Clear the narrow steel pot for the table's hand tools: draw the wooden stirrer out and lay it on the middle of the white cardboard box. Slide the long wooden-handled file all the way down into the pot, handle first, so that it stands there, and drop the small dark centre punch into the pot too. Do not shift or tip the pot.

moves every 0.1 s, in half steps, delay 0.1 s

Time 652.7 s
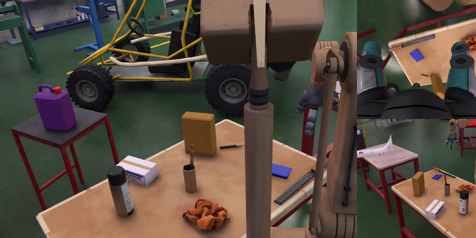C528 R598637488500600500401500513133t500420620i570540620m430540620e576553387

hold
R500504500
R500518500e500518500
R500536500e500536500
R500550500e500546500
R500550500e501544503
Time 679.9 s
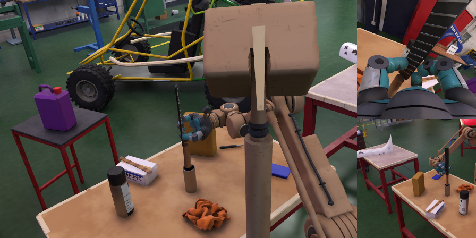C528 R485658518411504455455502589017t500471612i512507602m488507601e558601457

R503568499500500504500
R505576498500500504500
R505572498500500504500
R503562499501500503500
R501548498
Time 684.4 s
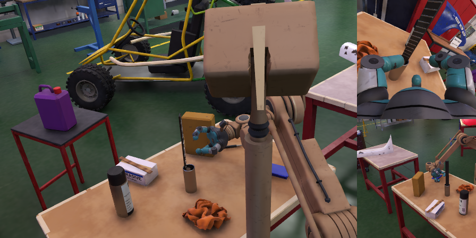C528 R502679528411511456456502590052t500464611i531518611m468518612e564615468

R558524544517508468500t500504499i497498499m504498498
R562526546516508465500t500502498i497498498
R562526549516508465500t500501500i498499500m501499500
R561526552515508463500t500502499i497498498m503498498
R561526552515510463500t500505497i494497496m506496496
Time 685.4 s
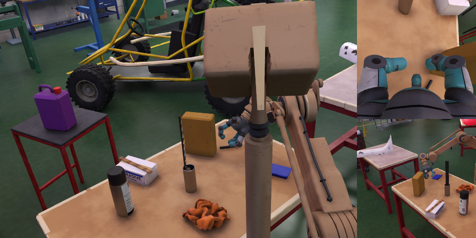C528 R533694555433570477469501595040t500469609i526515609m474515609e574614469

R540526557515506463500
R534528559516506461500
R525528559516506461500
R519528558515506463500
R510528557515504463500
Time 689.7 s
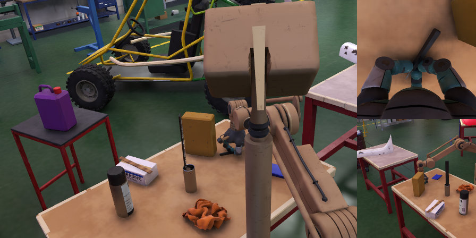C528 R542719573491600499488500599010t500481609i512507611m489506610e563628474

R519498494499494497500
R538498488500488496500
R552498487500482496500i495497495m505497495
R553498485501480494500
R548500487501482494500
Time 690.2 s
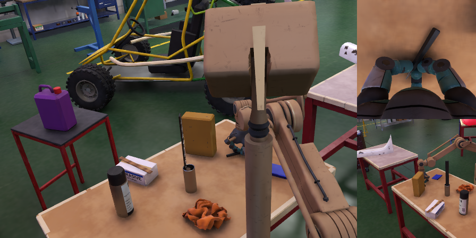C528 R550719571494600498478500598009t500481609i511507611m489506610e565625473

R540502489502488496500
R523502494501494498500
R508502498
hold
Ri496497496m504496495
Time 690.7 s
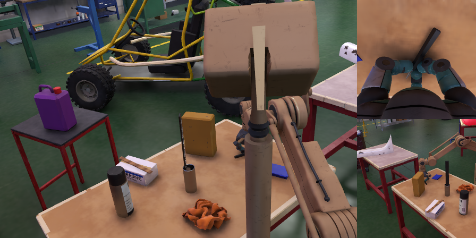C528 R556719569497600499471500596009t500481609i511507611m490506610e568622472

Rt500504497i497498497m503497496
Rt500501499i499499499m501499499
Rt500499500i501500500m499500500
hold
Rt500499500i501500501m499501501
Rt500499500i501501501
Rt500497500i503502501m497502502
Rt500493500i510506498m490506499
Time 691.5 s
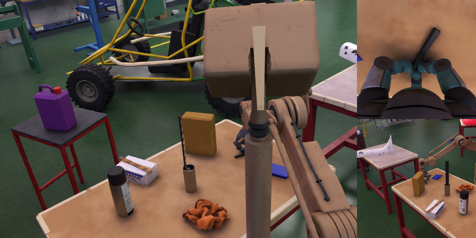C528 R557719569497600499471500596011t500479609i512507611m489507610e568622472

Rt500489500i515509500m485509499
Rt500489500i511506498m484509498
Rt500491501i505503500m493504500
Rm499501501
Ri499500500
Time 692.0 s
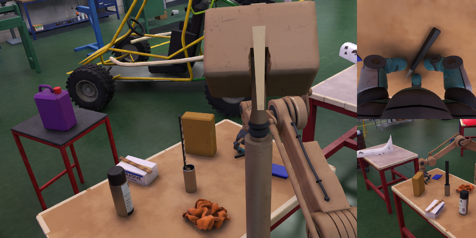C528 R557719569497600499471500596038t500468608i524514609m475515608e568622472

Rt500498501
Rt500498501
Rt500503501
Rt500504501
hold
Rt500504500
Rt500502499i496498498m505497497
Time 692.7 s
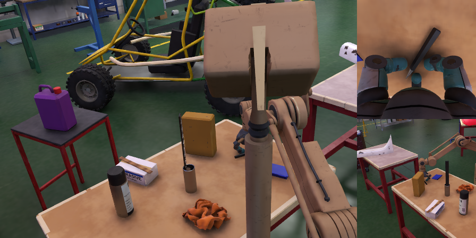C528 R557719569497600499471500596036t500470609i524514609m476514610e568622472

Rt500505496i491495494m509495493
R500500500t500506496i490494493m510494493
R498498499500498500500t500504497i494497496m505497496
R489496494501494498500t500498504i506504505m494504505
R475494491503490495500t500497504i508505506
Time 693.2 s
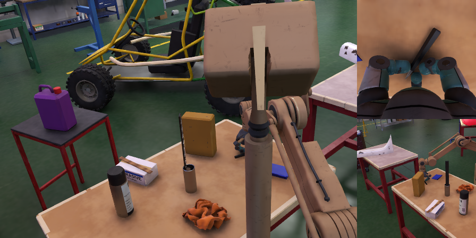C528 R556719569497600499470500595019t500476605i515509604m485509604e568622472

R457494484503490495500m493504505
R443496479
R449498482
R462500487
R480500491
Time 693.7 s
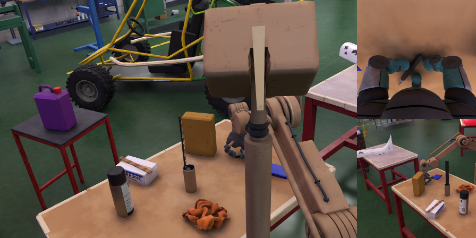C528 R545718565500600500465500594032t500473609i523513610m477513609e563619470

hold
hold
hold
R500502500t500503500i497498500m503498500
R498506499500502500500t500504500i496497500m504498500
Rt500505500m504497500
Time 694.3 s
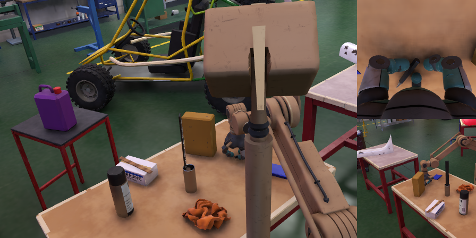C528 R543719564500600500465500594030t500475609i522513610m478513610e561619470

Rt500504500i495497501m505497501
R500502500t500504501i494497503m506497503
Rt500504501i494497502m506497502
Rt500500501i498499500m505497500
Rt500501499m501500499
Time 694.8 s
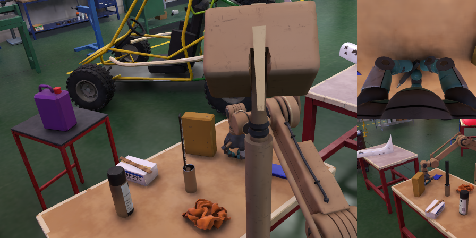C528 R543718564500600500466500594016t500480610i516509612m485509612e561619470

Rt500503497i497498497m502499497
Rt500505496i494496495m505497495
R501502498t500506496i493496494m506496494
R501500498
hold
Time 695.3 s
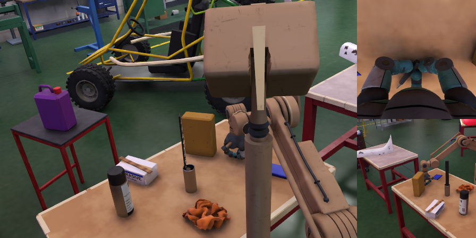C528 R543719564500600500466500594013t500481609i514508610m487508610e561619470

R500498500
hold
hold
R500496500
R500492500
R501486498
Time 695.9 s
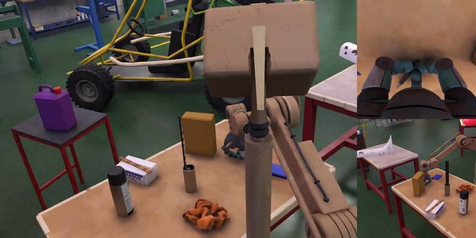C528 R543719564500600500466500594013t500481609i514508610m487508610e561619470

R501476498
R500466500
R500458500
R500454500
R501464498
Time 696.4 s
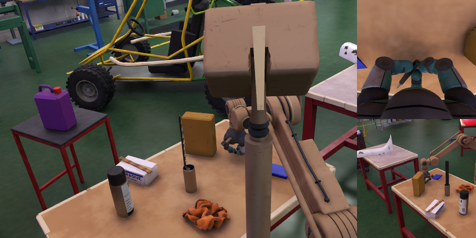C528 R543712564500600500466500594013t500481609i514508610m487508610e562615468

R501478498
R500490500
hold
hold
hold
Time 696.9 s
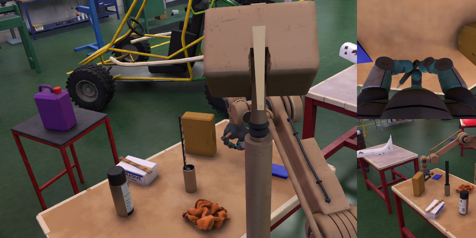C528 R543707564500600500466500594013t500481609i514508610m487508610e562613467

R497492489499502506500
R491484479498502512500
R484472467498504521500
R476466460496506529500
R471460453494506533500
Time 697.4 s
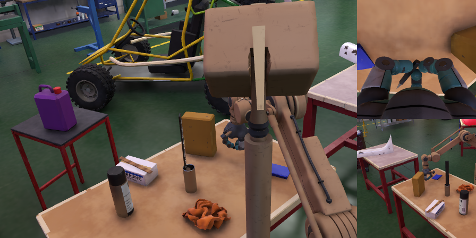C528 R540703559488599499468497595013t500481609i514508610m487508610e563609464

R465458450494506537500
R461456450495508540500
R458456451495508540500
R456454450494508537500
R454454451494506537500
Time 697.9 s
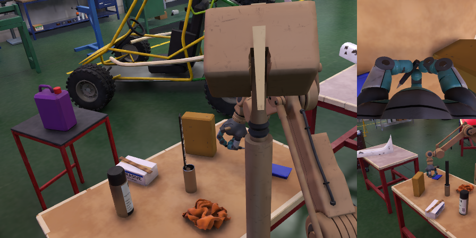C528 R530692546456590496476492597013t500481609i514508610m487508610e567597455

R454454451495506540500
R453454452495506540500
R453454452495506540500
R450454453493506539500
R450456453493506539500
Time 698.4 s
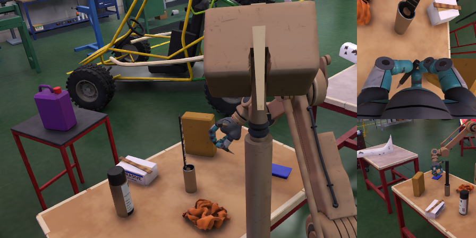C528 R518680534428570496485490598013t500481609i514508610m487508610e569590447

R452458454493506539500
R453460457495506540500
R454462460495506540500
R455468460493504539500
R456472463493504539500
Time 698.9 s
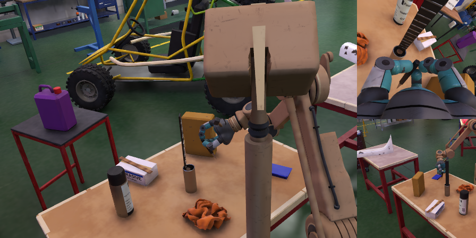C528 R505670523409541498494492600013t500481609i514508610m487508610e568586443

R455478469493504539500
R459484476491504538500
R468494483492504532500
R474498489495504527500
R481500492496502520500
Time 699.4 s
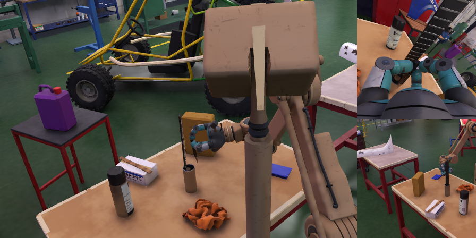C528 R495666517401511500500498600013t500481609i514508610m487508610e565589446

R487502495497502514500
hold
R498500499499500502500
hold
hold
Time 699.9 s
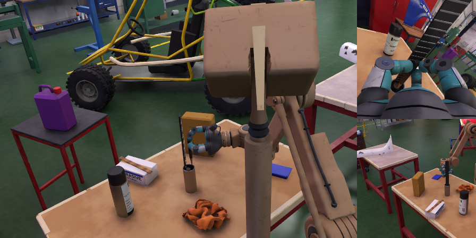C528 R492666516400502501501500600013t500481609i514508610m487508610e563593449

R500508500
R500518500
R500528500501500503500
R498532499
R498534499500500500500
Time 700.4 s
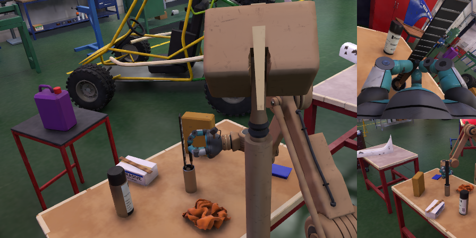C528 R492671516400501501501500600013t500481609i514508610m487508610e562595452

R498532499
R498524499
R500516500
R501510498
R503508499
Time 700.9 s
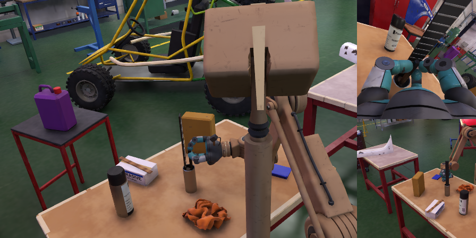C528 R492677516400501501501500600013t500481609i514508610m487508610e561600457

R504506500
R507504499
R505504498
R503506499
R500506500
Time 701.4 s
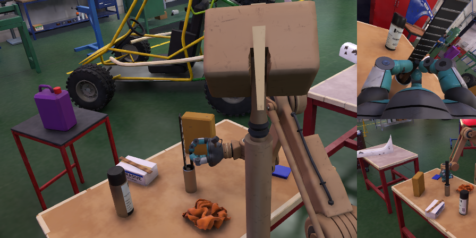C528 R493679516400501501501500600013t500481609i513508610m487508610e561601458

R500508500
R498508499
R498510499
R498506499
hold
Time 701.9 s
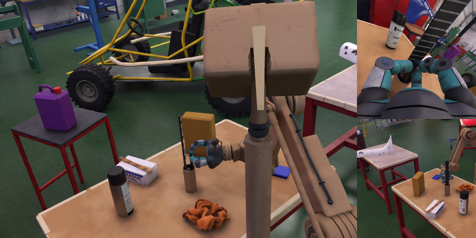C528 R493682516400501501501500600013t500481609i514508610m487508610e560603459

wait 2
Rt500504497i496498496m504498496
Rt500500498i501500498m499501498
Rt500496500i506503500m494504500
Rt500495500i507504500m492505500
Rt500496501i508504501m492505501
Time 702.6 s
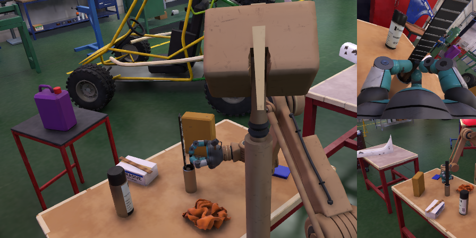C528 R492682516400501501501500600016t500479609i515509609m485508609e560603459

Ri505503501m496503501
Ri502501500
hold
R509494500
R525486500
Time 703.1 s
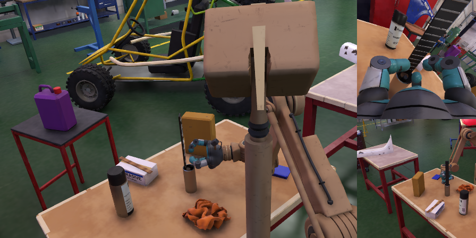C528 R492682516400501501501500600028t500475610i521512609m479512610e560603459

R544472498
R562458499
R566452499
R566450499
R553458499
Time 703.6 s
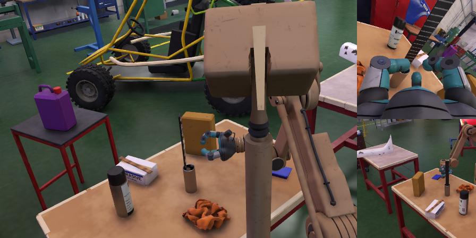C528 R506672516400501501501500600028t500475610i521512609m479512610e568597455

R541468499
R525480500
hold
hold
hold
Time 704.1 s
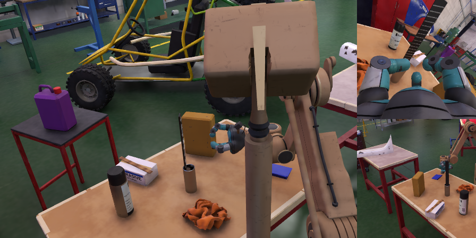C528 R514667515400501501501500600028t500475610i521512609m479512610e573592450

hold
hold
hold
hold
hold
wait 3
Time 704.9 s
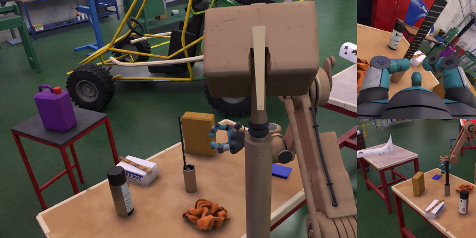C528 R514667516400501501501500600028t500475610i521512609m479512610e573592450

hold
hold
hold
hold
hold
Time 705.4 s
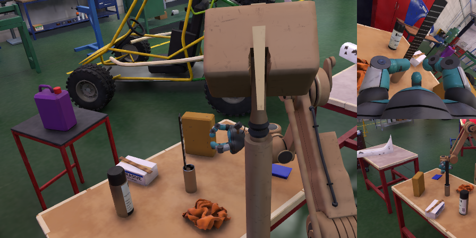C528 R514667516400501501501500600028t500475610i521512609m479512610e573592450

done
